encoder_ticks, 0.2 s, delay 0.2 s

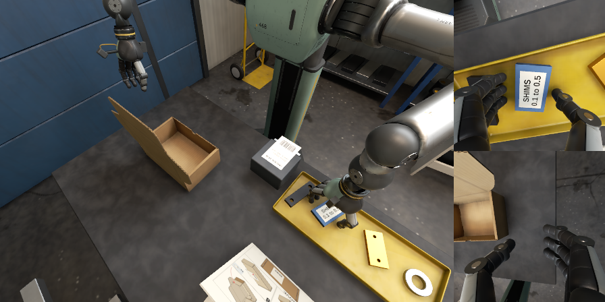R joints 127 49 -120 104 -66 17 -125, 588 -250 179, 25 17 -95, 4 -99 -17, 47, tips 0 -33 144, 23 31 146, 0 32 147, -23 31 146. L joints 120 72 -131 101 -76 6 9, 460 479 21, 0 0 -100, 31 95 0, 77, tips 0 48 145, 23 -46 146, 0 -47 147, -23 -46 146. Torso joints 714. Base. Camera 796 423 632, -38 -42 -82, -69 72 -5
3494,2602,683,3230,1300,2240,629,47,0,-33,144,23,31,146,0,32,147,-23,31,146,3410,2869,562,3199,1179,2119,2148,77,0,48,145,23,-46,146,0,-47,147,-23,-46,146,714,0,0,2048

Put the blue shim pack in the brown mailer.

3493,2600,683,3227,1300,2241,628,47,0,-33,144,23,32,146,0,32,146,-23,31,146,3404,2868,561,3199,1186,2115,2149,75,0,47,145,23,-44,146,0,-44,146,-23,-44,146,713,0,0,2048
